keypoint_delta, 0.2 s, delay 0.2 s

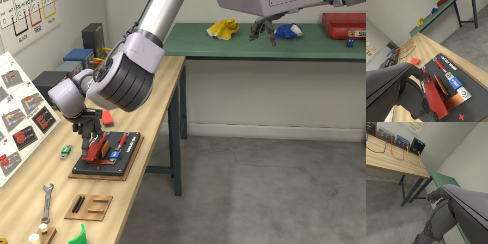R 318 521 1737, 0 100 0, -64 0 77, 96, tips 15 -12 123, 26 105 124, 5 106 125, -16 106 122, -40 102 103. L -291 633 1107, -3 100 -1, -13 -1 -99, 96, tips 14 12 123, 26 -104 125, 5 -106 125, -11 -40 63, -27 -37 57. Base. Camera 704, -1 46 89, 100 3 0

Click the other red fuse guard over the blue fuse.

R500500500 L498485549510501499490500500t501500500i501499500m500500500r500500503l500500501
